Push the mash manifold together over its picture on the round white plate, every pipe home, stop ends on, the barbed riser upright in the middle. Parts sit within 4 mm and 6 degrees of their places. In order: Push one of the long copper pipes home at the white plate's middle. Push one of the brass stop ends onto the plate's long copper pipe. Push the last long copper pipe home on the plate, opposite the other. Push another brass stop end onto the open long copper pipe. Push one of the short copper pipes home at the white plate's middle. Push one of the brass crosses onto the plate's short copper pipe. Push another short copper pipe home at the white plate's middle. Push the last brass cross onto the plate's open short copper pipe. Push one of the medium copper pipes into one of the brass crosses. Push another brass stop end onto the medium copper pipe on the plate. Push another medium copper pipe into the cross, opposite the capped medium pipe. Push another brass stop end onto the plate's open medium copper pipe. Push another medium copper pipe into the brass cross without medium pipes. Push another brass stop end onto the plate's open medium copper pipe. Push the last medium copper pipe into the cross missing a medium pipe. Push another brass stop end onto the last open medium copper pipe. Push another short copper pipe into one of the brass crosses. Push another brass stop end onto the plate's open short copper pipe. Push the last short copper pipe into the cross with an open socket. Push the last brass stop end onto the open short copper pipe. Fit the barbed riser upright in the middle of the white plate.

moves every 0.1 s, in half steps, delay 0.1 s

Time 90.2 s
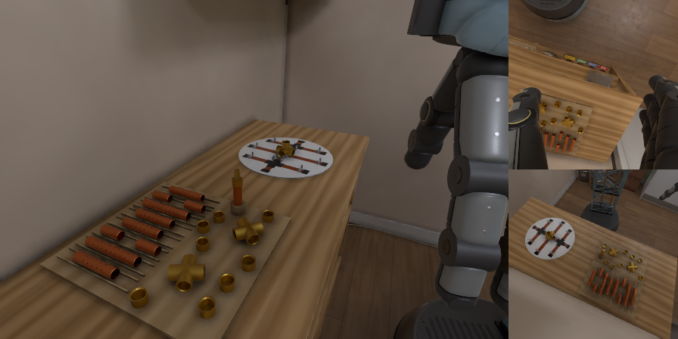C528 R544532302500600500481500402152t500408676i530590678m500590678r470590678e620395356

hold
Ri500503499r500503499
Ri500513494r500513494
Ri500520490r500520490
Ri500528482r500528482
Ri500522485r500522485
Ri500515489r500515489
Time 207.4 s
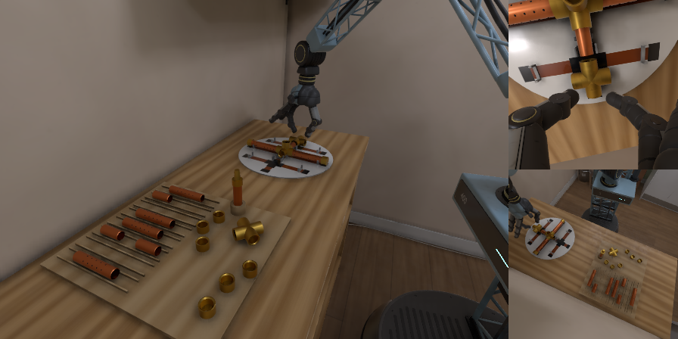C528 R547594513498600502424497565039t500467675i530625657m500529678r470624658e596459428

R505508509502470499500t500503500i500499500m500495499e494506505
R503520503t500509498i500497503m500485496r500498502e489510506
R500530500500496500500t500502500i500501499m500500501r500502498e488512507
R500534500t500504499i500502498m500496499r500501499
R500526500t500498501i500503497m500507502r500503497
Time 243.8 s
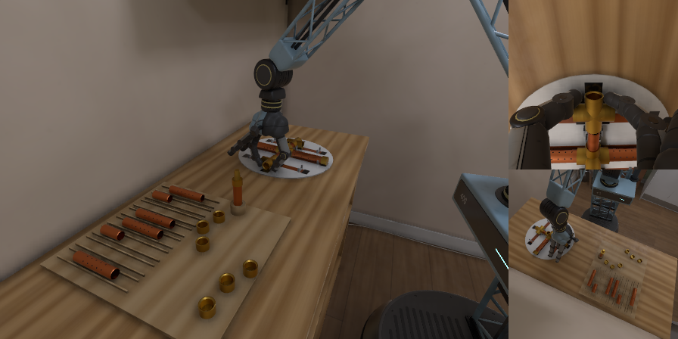C528 R512602456497600501416497555032t500471676i530625657m500526678r470620661e581457399

Rr500503497
Rr500503497
Rr500503497
Rr500503497
hold
R501500502r500505496
R504500502
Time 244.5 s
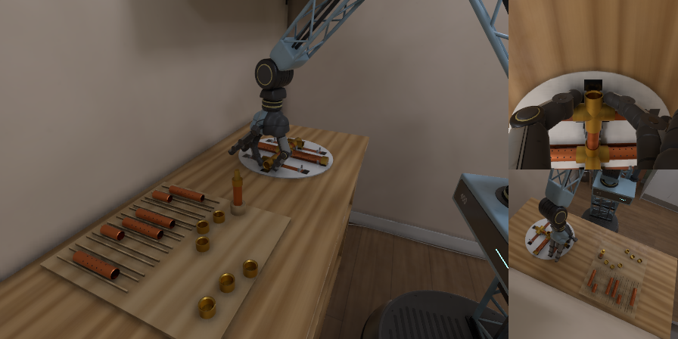C528 R513602457497600501417497555032t500471676i530625657m500526678r470616665e581457399

R505500506
R506500508r500505496
R506500508r500504496
R504500505
R503500503r500504496
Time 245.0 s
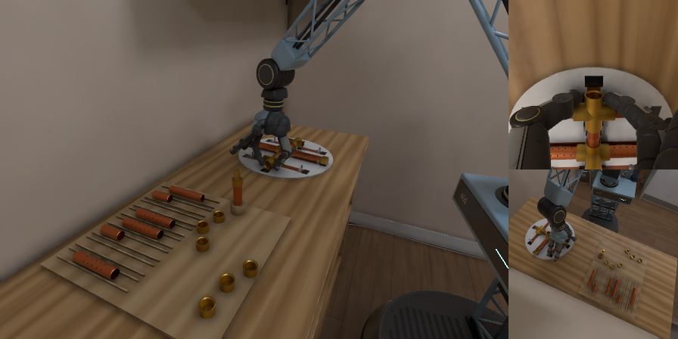C528 R514602458497600501417497555032t500471676i530625657m500526678r470621660e582457400

Rr500503497
hold
hold
R501498504r500503497
R503498507
R506498511r500503497
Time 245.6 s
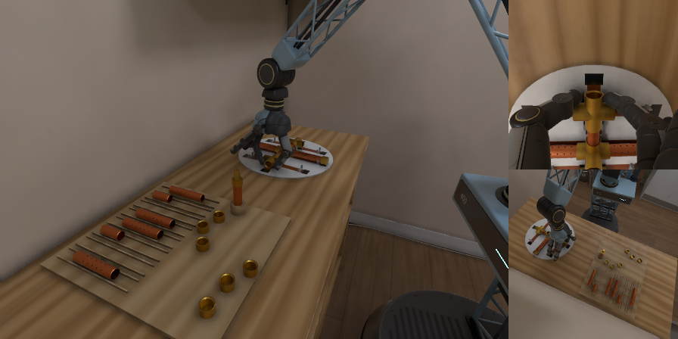C528 R514601459497600501416497555032t500471676i530625657m500526678r470619662e582457400

R506500511r500503497
R506500511r500503497
R503500507r500503497
Rm500501501r500503497
hold
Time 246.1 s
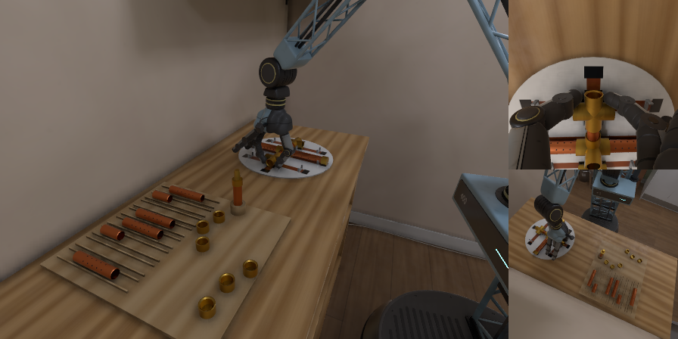C528 R516601462497600501417497555032t500471676i530625657m500526678r470616664e582457401

Rr500505496
Rr500506495
hold
R497498497r500505496
R498494494t500498500m500501499r500505496
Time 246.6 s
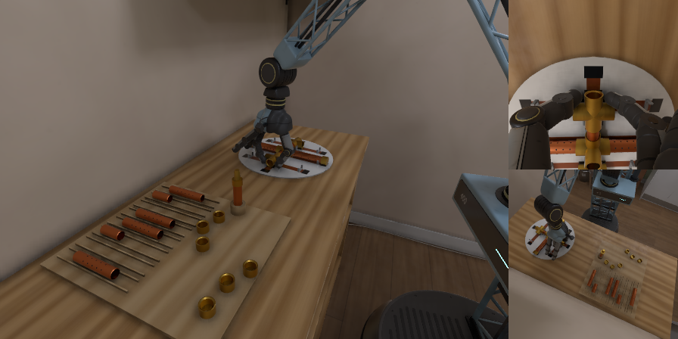C528 R515601461497600501417497555033t500471676i530625657m500528679r470618663e582457401

R498484494t500495500m500505499r500505496
R499472498t500492500m500508500r500504497
R499450498t500489500m500511500
R495430494t500488500m500512500
R478426476502498499500t500487500m500512500
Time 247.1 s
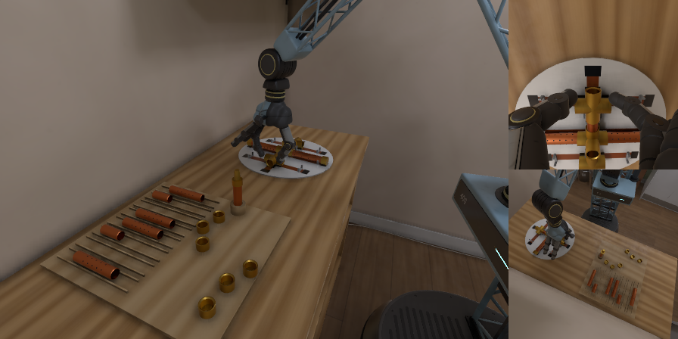C528 R515594460497600501417497555050t500462676i530625657m500536678r470624658e585454400

R458440457t500487500m500512500
R437464435499496498500t500487500m500512500
R424482422499496498500t500488500m500512500
R417496416499494498500t500488500m500512500
R414500410t500488500m500512500
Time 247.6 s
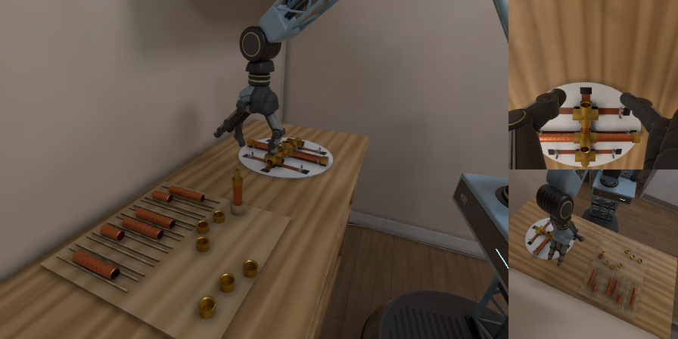C528 R501582446498600501415498553085t500445676i530625657m500554678r470624658e586452392

R416500411500496500500t500487500m500512500
R417498413500496500500e458524464
R417500413498494501500e458528464
R417500413498494501500e457530466
R415498414
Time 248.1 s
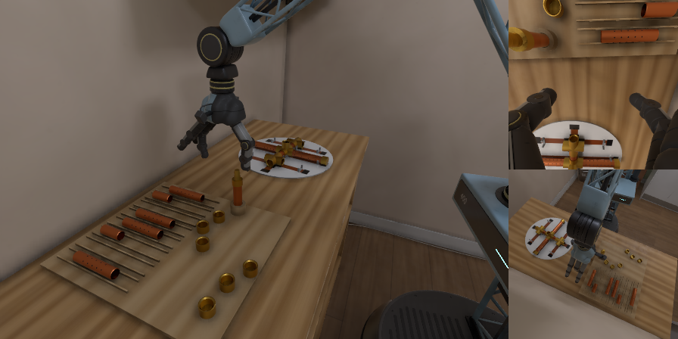C528 R479582423498600501413498549112t500432676i530625657m500567678r470624658e575458383

R415498414500496500500
R417500413500496500500
R417502413498494501500
R417508413498494501500
R421518418
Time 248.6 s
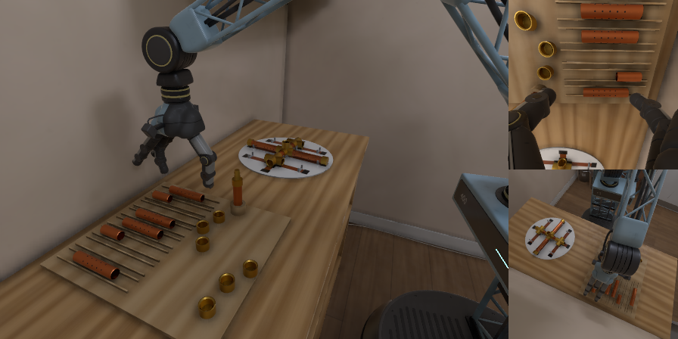C528 R455582399499600501411499545113t500431676i530625657m500567678r470624658e560471374

R431538427500496500500
R445550444
R468546470498498501500
R486532486
hold
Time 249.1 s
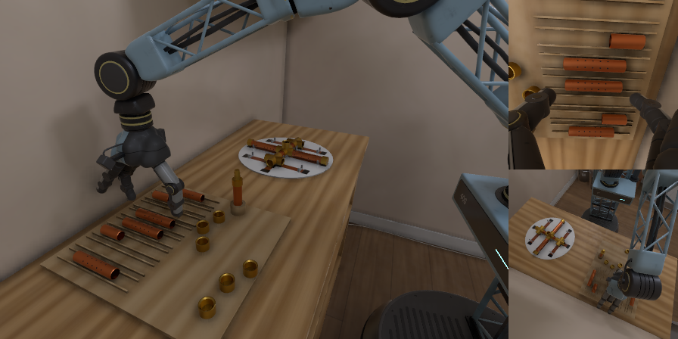C528 R443592386500600500410500543113t500431676i530625657m500567678r470624658e551482369

R500504500
hold
hold
R501504502
R501512502
R501524502
